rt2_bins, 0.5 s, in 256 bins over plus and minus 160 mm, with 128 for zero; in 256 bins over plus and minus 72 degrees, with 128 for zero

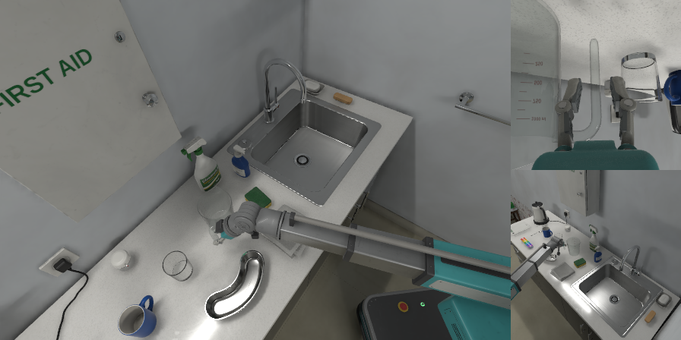R 390 844 998, 9 63 -77, -99 10 -4, 30. Camera 2 668 1864, 60 2 -80, -10 -99 -10

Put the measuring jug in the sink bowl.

0 129 136 128 128 128 128 146
